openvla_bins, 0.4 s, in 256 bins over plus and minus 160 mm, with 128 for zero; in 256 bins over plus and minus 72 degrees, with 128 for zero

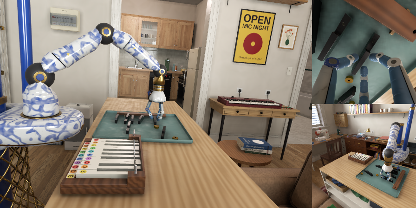R 0 72 1126, -8 97 21, 100 7 7, 29, tips 0 -22 147, 19 11 147, -19 11 146. Base. Camera 1209, 8 -97 -22

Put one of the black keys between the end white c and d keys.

128 128 128 128 128 128 35 128 132 128 124 126 128 131 126 128 128 128 128
